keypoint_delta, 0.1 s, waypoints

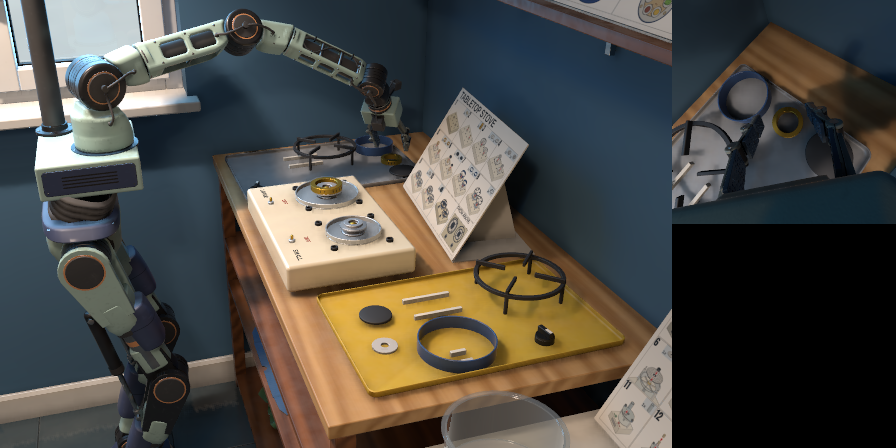R 148 772 2087, 22 80 56, 93 0 -36, 75. Base. Camera 1667, 0 44 90, 100 1 0

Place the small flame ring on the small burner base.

R492516505520500503511500483 B500500500
